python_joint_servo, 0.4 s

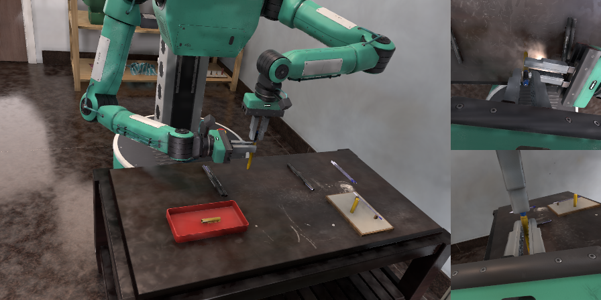R joints 4 16 -28 103 99 -51 102, 472 38 112, 16 99 0, 99 -16 -1, 9. L joints 80 27 -94 113 -102 85 -102, 473 46 154, 0 -1 -100, -15 -99 1, 15. Torso joints 333. Base. Camera 1274 -465 641, -76 40 -51, 37 91 17
right.servo_j([0.075, 0.278, -0.493, 1.795, 1.723, -0.882, 1.777])
right.gripper.move(0.009)
left.servo_j([1.398, 0.471, -1.648, 1.967, -1.774, 1.480, -1.779])
left.gripper.move(0.015)
torso.move(0.333)
base.move(0.000, 0.000, 0.000)

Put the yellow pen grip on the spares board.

right.servo_j([0.075, 0.278, -0.493, 1.796, 1.722, -0.881, 1.778])
right.gripper.move(0.000)
left.servo_j([1.349, 0.475, -1.590, 1.967, -1.795, 1.524, -0.966])
left.gripper.move(0.000)
